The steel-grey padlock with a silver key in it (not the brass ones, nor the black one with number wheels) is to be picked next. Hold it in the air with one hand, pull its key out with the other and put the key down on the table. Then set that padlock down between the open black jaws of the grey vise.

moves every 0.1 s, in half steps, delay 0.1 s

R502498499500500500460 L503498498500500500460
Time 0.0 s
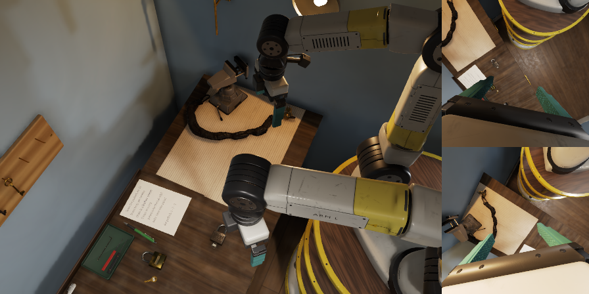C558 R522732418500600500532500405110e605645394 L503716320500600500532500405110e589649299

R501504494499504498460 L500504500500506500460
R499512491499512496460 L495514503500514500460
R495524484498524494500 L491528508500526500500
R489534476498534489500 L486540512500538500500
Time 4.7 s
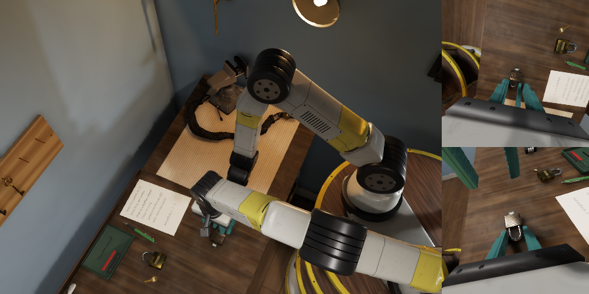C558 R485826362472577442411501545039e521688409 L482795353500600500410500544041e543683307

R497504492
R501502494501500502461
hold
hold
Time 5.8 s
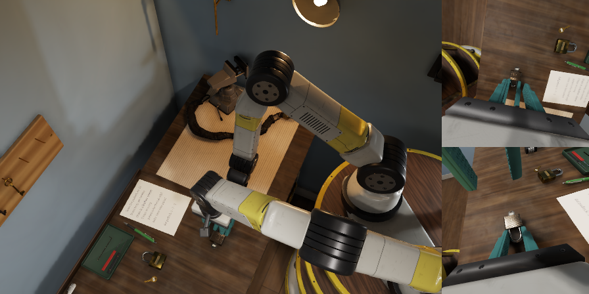C558 R485824361471577443411500545031e522686408 L481795354500600500410500544041e543683307

R507452507 L500498500
R510444515
R514440524
R517442529
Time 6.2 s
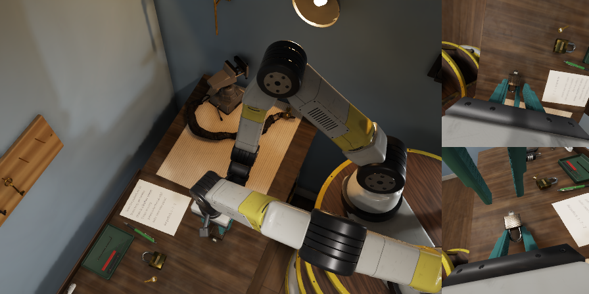C558 R486814364471577443411500545031e530676408 L481795354500600500410500544041e543683307

R518448527
R513460520
R510472515
R507482507
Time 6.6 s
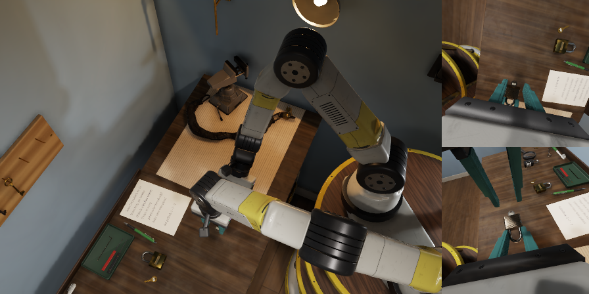C558 R489805370471577443411500545031e538669408 L481795354500600500410500544041e543683307

R504490502
hold
hold
L504500499500502500495
L506510506
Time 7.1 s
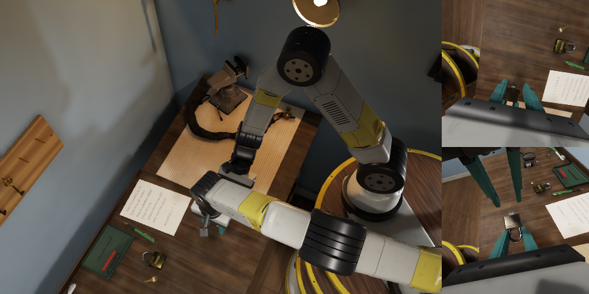C558 R489804370471577443411500545031e539669407 L481795354500600500410500544041e543683307

L507522510
L508528512
L509528511502502499500
L507526507
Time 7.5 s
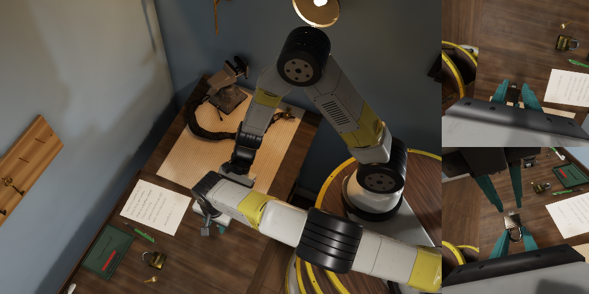C558 R489804370471577443411500545031e539669407 L482800356500600500411500545036e541686309

L504520502
L504510499
L504502499
hold
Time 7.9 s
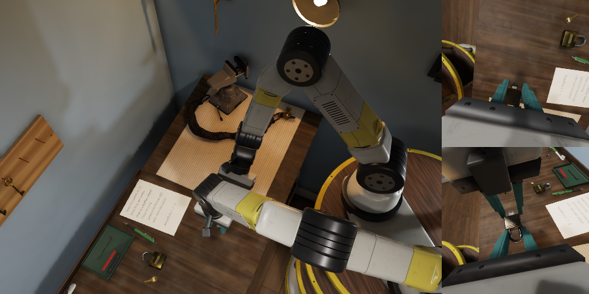C558 R489804370471577443411500545031e539669407 L483804357500600501411500546036e540688309

L502498499500500500465
hold
hold
hold
hold
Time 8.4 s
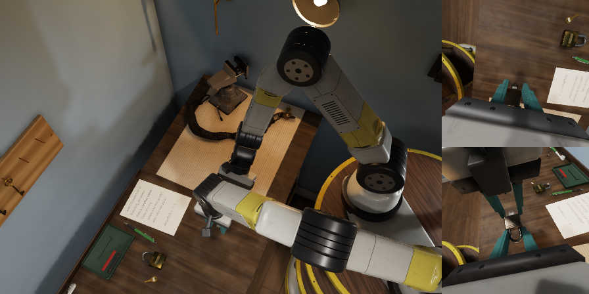C558 R489804370471577443411500545031e539669407 L483804357501600501411500546018e540688309

hold
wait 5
L498500489
L491500479
L488498472
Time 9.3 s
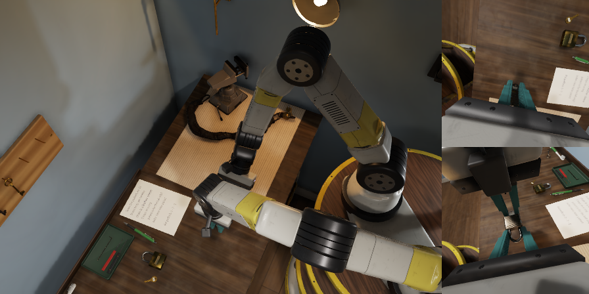C558 R489804370471577443411500545031e538669407 L482804355501600501411500546018e540688308

L488498472
L490498473
L491498479
L497498488
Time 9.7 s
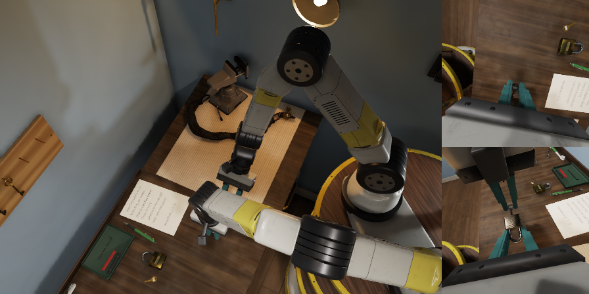C558 R489804370471577443411500545031e539669407 L479804350501600501411500546018e539689305

hold
hold
hold
R508486512503502498500 L502516499
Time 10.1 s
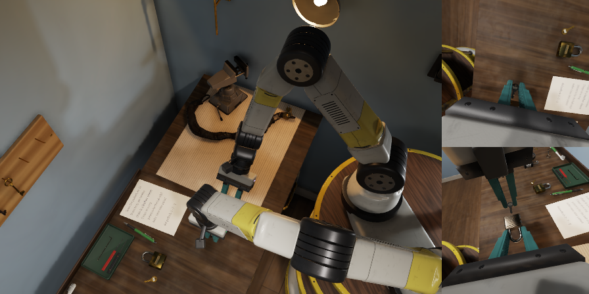C558 R489804370471577443411500545031e539669407 L479804349500600501411500546018e539689305

R515472526508504494500 L502534499
R519458543515508490500 L502554499499500503500
R520448559520510487500 L502566499
R518440574523510485500 L503564498
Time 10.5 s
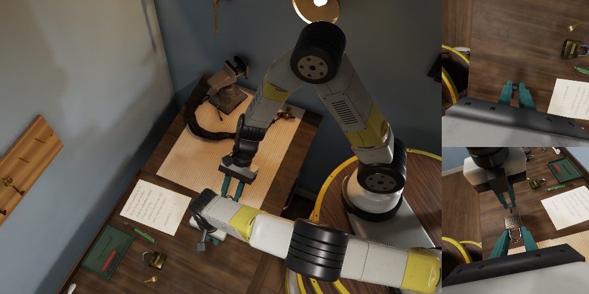C558 R492796379474584453413501550031e549660402 L479815349500600500411500546018e536694307

R515438584525512483500 L502552499
R511438589524512482500 L502538499
R505438590526512481500 L502530499
R503440592526512481500 L502526499
